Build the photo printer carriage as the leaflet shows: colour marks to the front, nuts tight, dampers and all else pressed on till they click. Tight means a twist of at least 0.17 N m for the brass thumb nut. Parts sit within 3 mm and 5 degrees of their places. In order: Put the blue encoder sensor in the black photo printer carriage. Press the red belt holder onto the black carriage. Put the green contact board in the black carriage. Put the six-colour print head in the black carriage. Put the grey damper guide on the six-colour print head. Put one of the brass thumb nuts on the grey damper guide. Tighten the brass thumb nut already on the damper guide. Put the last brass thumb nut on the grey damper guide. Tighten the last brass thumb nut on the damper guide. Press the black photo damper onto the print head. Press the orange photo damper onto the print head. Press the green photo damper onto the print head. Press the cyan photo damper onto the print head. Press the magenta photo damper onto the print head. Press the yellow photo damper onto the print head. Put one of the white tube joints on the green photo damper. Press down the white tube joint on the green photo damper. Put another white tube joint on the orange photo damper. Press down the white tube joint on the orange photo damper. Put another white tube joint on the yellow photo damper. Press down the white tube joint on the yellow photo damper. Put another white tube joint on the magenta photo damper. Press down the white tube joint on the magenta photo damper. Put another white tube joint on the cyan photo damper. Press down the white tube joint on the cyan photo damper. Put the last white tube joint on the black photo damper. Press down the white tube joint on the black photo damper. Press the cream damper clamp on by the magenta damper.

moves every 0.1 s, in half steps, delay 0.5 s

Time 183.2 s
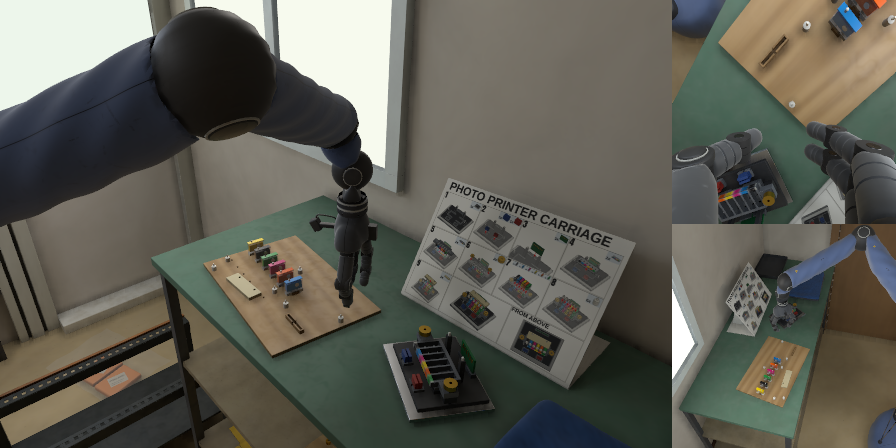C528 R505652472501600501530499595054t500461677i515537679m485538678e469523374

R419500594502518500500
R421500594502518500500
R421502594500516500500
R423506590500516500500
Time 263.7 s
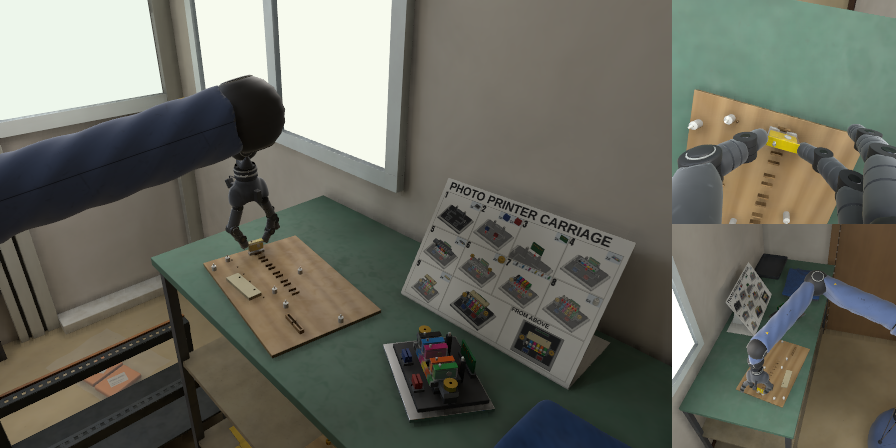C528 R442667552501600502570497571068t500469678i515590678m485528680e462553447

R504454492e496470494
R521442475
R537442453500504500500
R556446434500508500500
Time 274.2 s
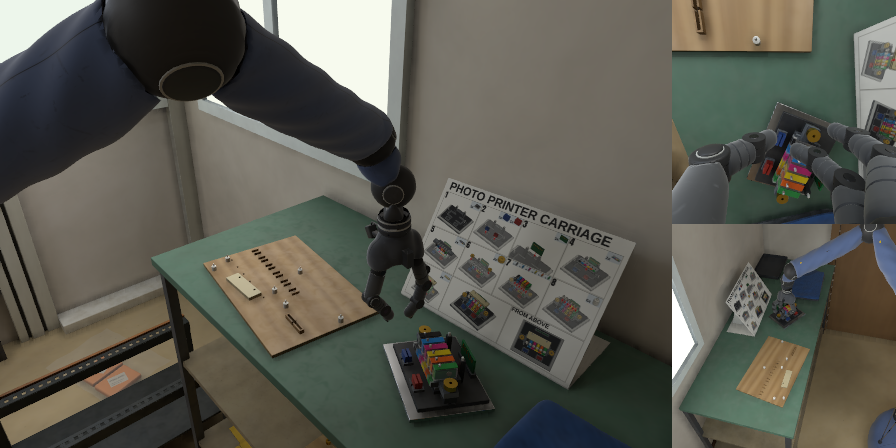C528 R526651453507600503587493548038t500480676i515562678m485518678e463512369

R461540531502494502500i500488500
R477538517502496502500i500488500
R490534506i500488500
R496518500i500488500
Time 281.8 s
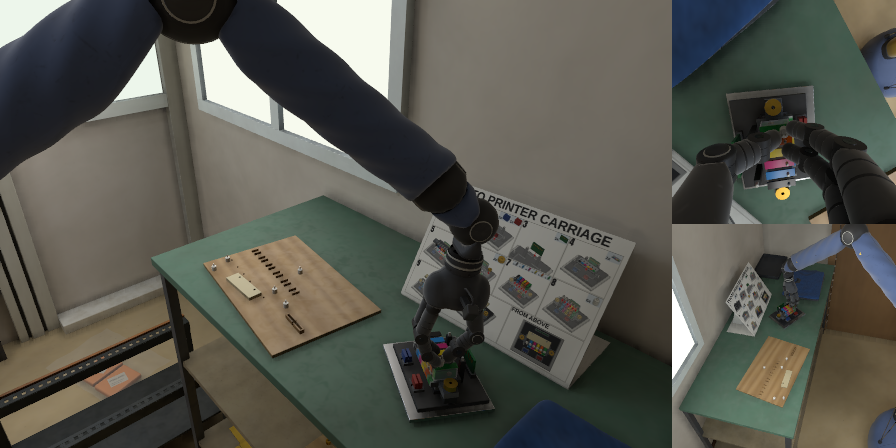C528 R546657426489599497401489499002t500485677i515512678m485508677e458505402

R496500502t500501500i500499500
R496498502t500498500i500501500m500502500
R496494502t500497500i500503500m500503500
R498488500t500496500i500504500m500505500
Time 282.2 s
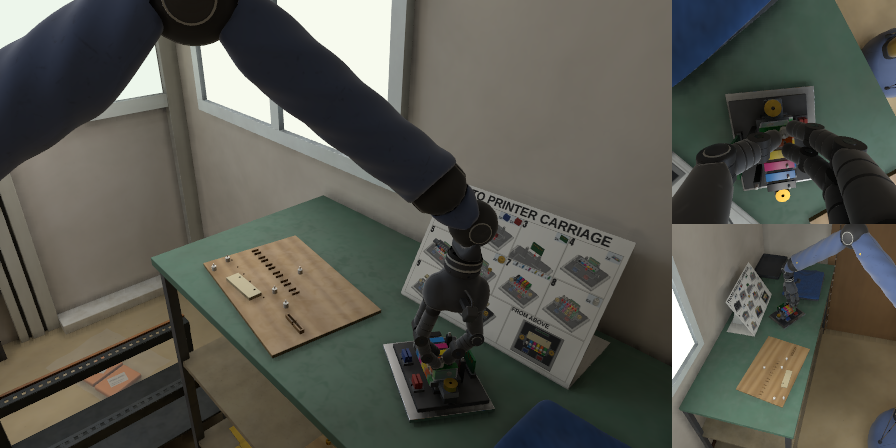C528 R546658426489599497401489499002t500486677i515512678m485508677e458505402

R498480500t500492500i500508500m500510501
R496474500t500485500i500515500m500518501
R496472500t500483500i500519500m500521501
R498480500m500516500
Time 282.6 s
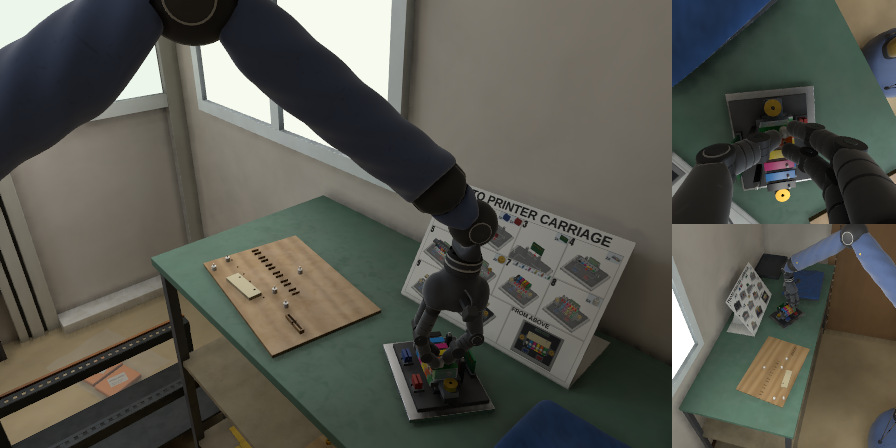C528 R546657426489599497401489499003t500485677i515513678m485508677e458505402

Rm500509500
hold
hold
R514496502502500494500
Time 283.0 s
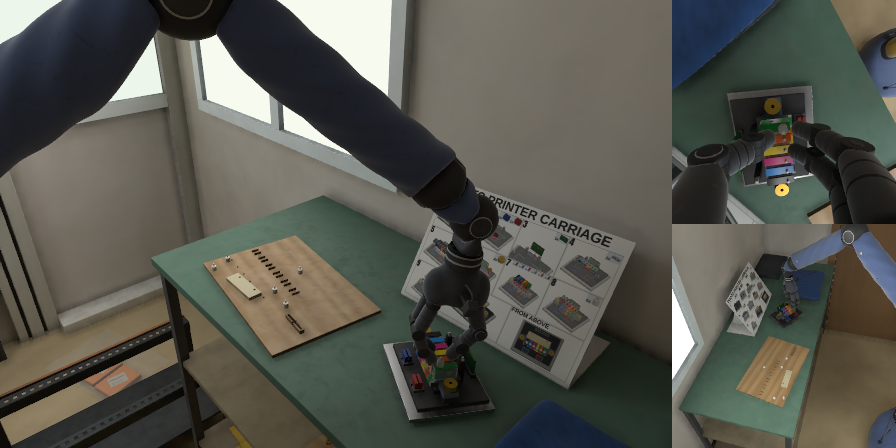C528 R546654426489599497401489499022t500475677i515521678m485519678e457503402

R530494507504500488500
R536492507504500486500
R534494507502500486500
R520500505502500490500
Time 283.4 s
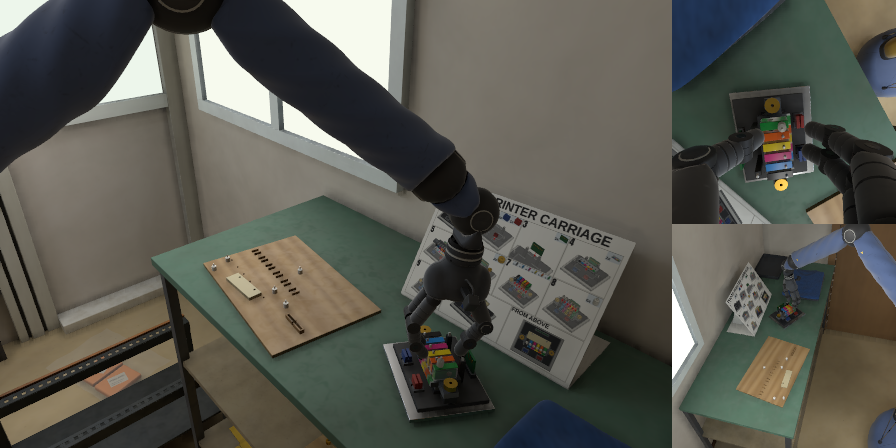C528 R546652426489599497401489499049t500464677i515535678m485535678e456502402

R504506502
R496506500
R494508500
R492512500
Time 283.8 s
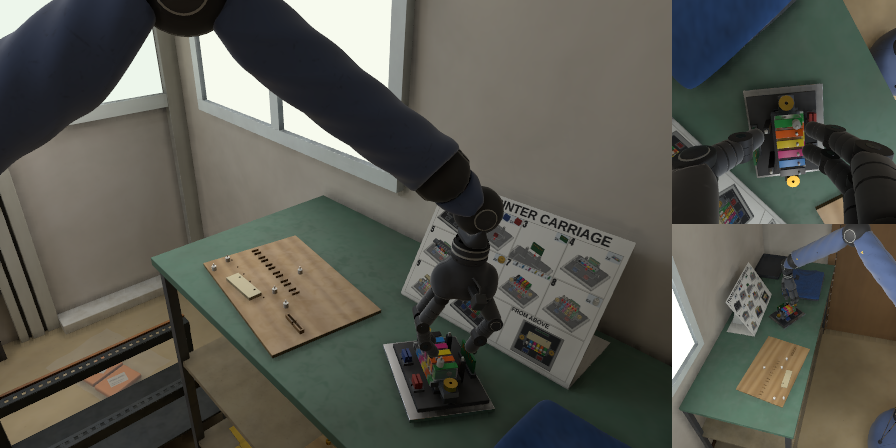C528 R552652427496600499400496499050t500463677i515536678m485535678e456503401

R492514500
R496510500i500503502
hold
Ri500504502
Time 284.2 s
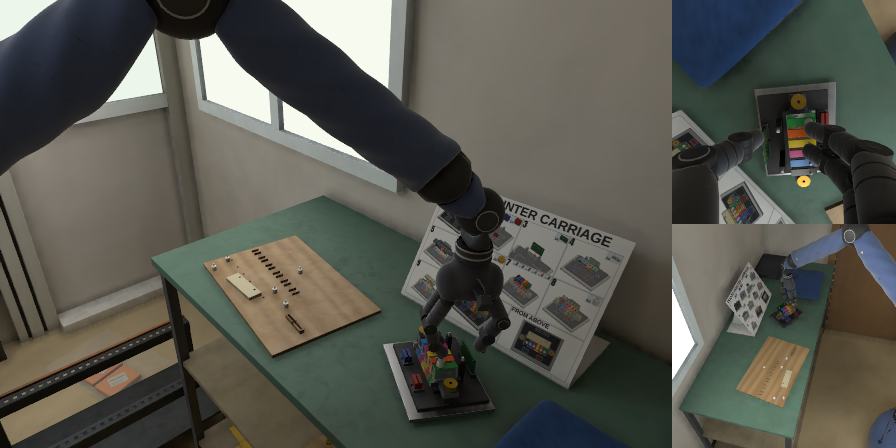C528 R555653428499600500400499499049t500463677i515534677m485535678e457503400

Ri500505503
R496508500
R496500500i500505503
R492492500e500502508
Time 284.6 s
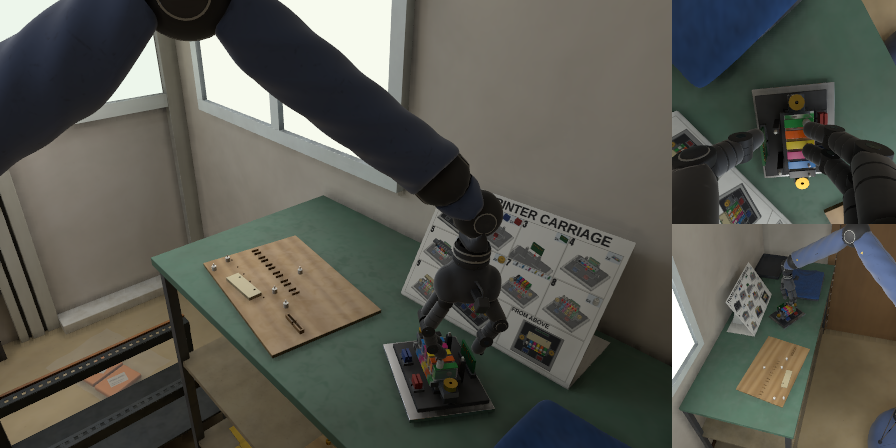C528 R554654428499600500400499499048t500463677i515533677m485535678e457504401

R478486495502500500500i500505502
R462482493502500504500
R470484493i500499499
Ri500497499
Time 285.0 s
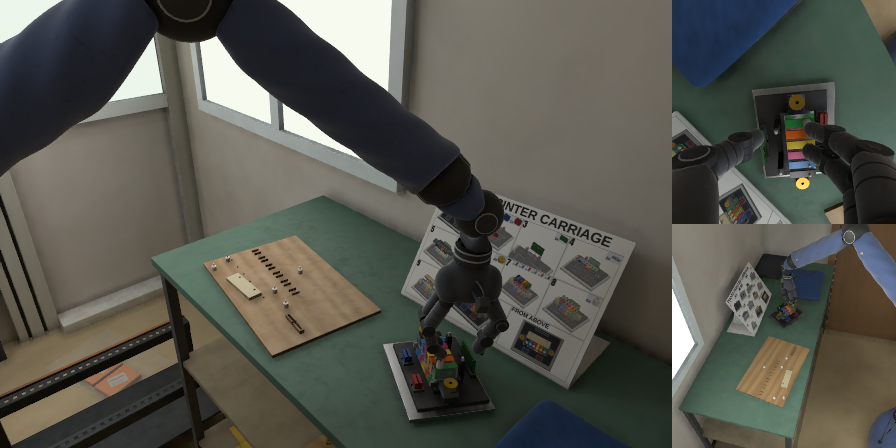C528 R554654428499600500400499499049t500463677i515534677m485535678e457504401

hold
hold
hold
hold
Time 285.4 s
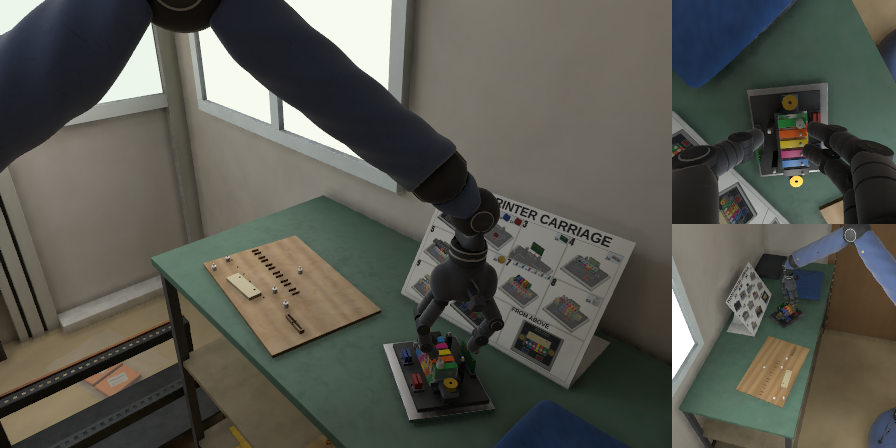C528 R551652427497600500400497499051t500463677i515538680m485535678e455501400

R496494500
R496494500
hold
hold
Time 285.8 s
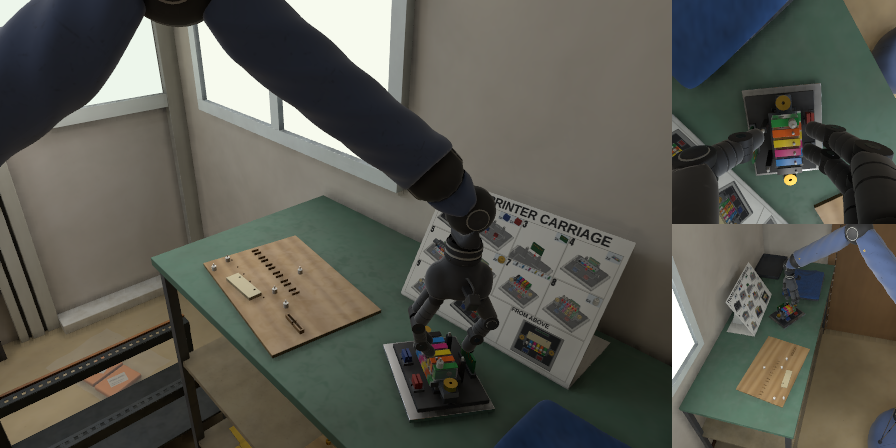C528 R549651427497600500400497499050t500463677i515536679m485535678e455500399

R486486510t500504500i500495499m500496500
R471472521t500512500i500487499m500488500
R453470537t500512500i500487500m500488500
R437480548500502502500t500512500i500488500m500488500
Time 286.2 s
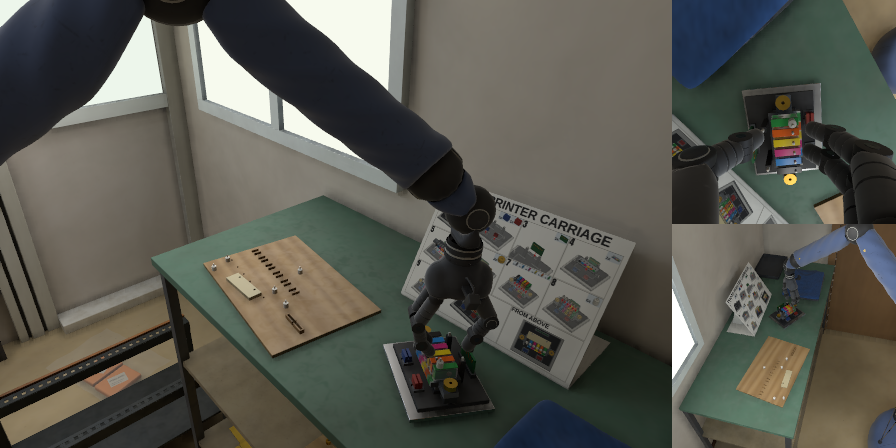C528 R549651427497600500400497499050t500463677i515536679m485535678e454500399

R422486560t500503499i500498499m500498499
R414492566500502502500t500510497i500493498m500492498
R410496571t500502500i500499500m500499500
R406500571500502502500t500508498i500493499m500493499
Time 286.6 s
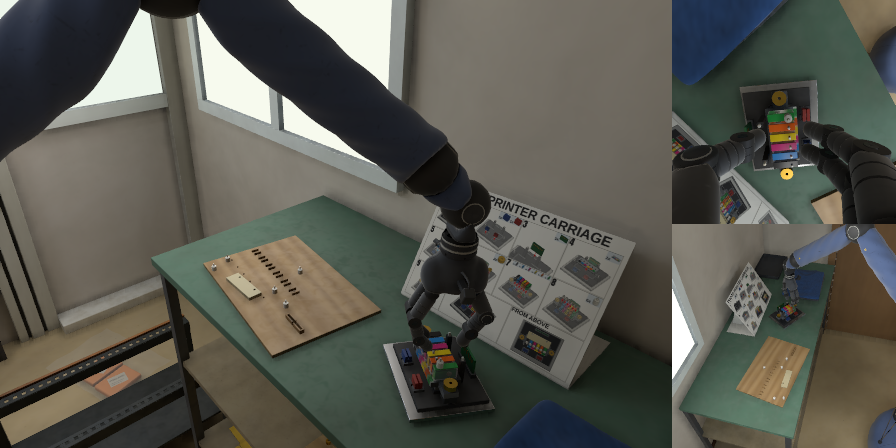C528 R547648429497600501400497499040t500468677i515531678m485531678e452497400

R404504573t500499501i500499501m500499501
R406506571500502502500t500504499i500497499m500497499
R408508571500502502500t500510496i500492497m500492497e493500532
R408512571500502502500t500498502i500501501m500501501e495504534
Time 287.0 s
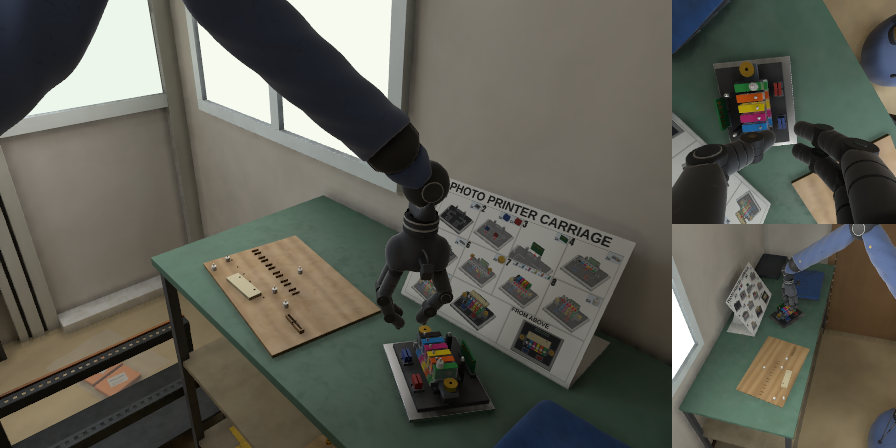C528 R531645442497600501400497500019t500479676i515521677m485521677e446489402

R408516571502502502500t500494503i500503502e501510532
R408520571502502502500
R412524567500502502500
R414528566500502502500t500499500
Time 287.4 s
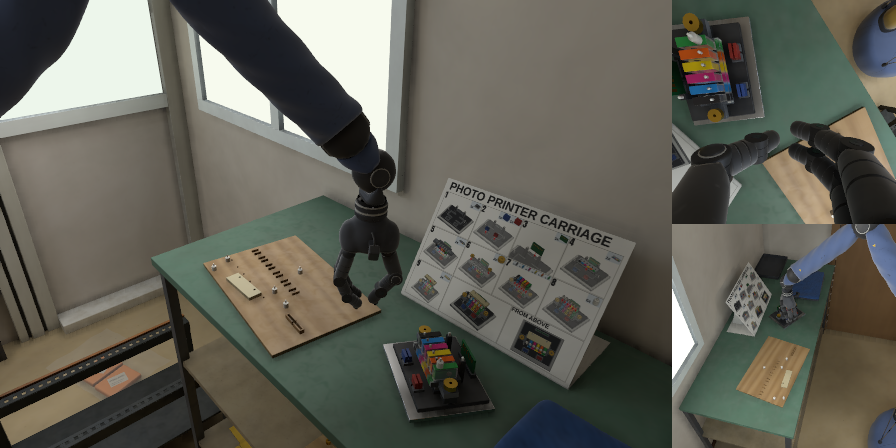C528 R511647458496600500400496502011t500483675i515517677m485517677e441484406

R422532558
R435536548502502502500
R449540537
R463542525
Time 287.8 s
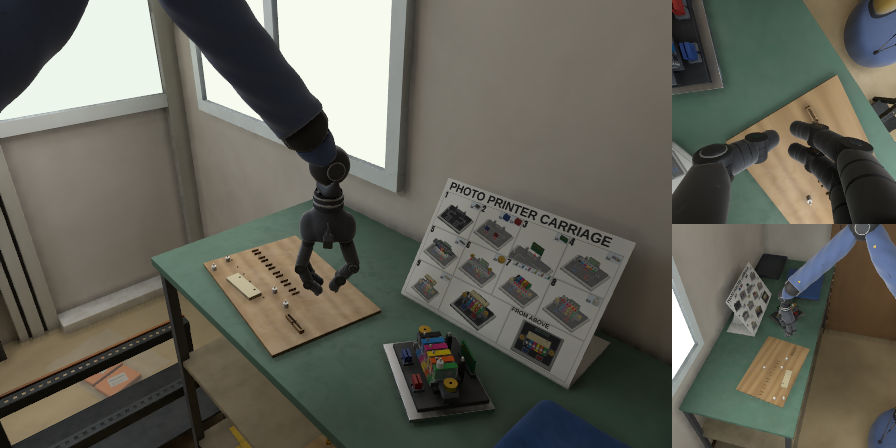C528 R491650474496600500400496503012t500482677i515517678m485517678e438484413

R478540513e519536533
R490534504
R498518498
hold
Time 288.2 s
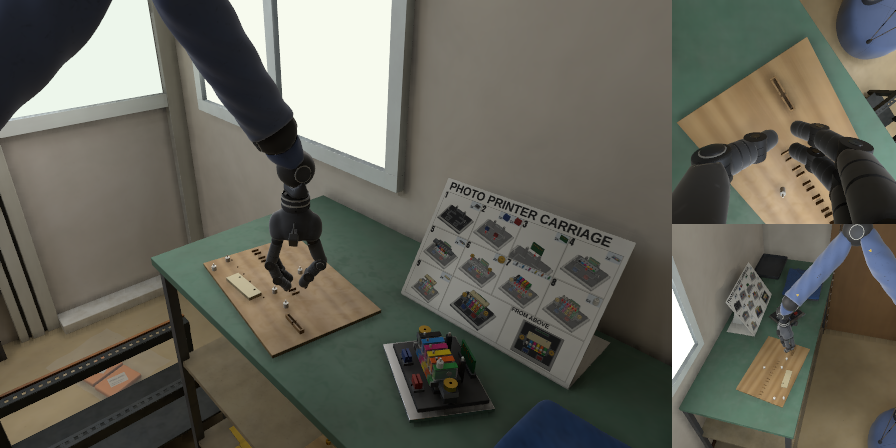C528 R474658487495600500400495505014t500481677i515517678m485517678e440488420

hold
hold
R498496498500502500500
hold
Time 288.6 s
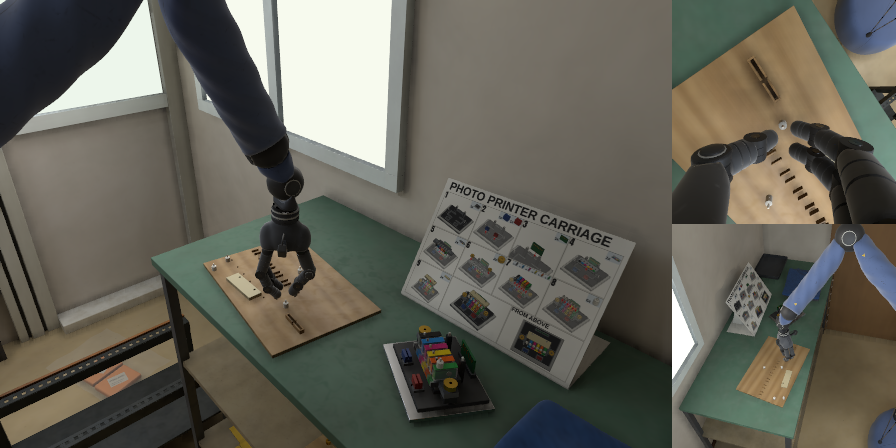C528 R469667491495600500400495505014t500481677i515517678m485517678e443494425

R498504498
R498518498502498498500
R500524498
R500520498
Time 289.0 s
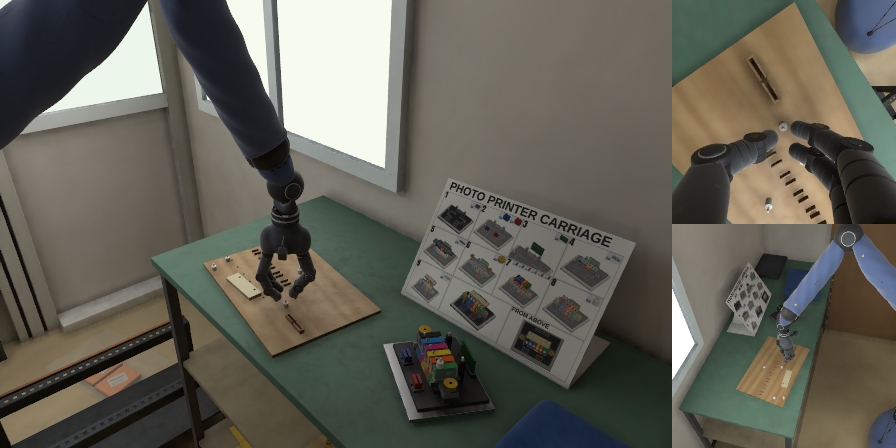C528 R469668491495600500400495505014t500481677i515517678m485517678e444494425

R500512498
hold
hold
R496502496t500504500i500496500m500496500
